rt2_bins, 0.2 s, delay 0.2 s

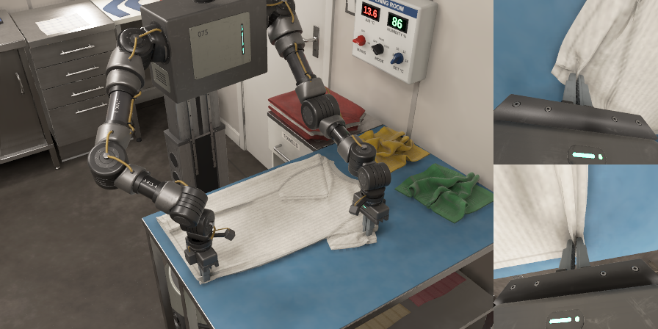R 502 -335 834, 1 0 -100, 100 -8 1, 5. L 648 166 834, 0 0 -100, -100 8 0, 3. Base. Camera 1455 -795 1959, -68 45 -58, 57 82 -4

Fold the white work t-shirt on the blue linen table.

0 127 128 131 128 125 128 239 126 129 136 127 125 129 252 128 128 128
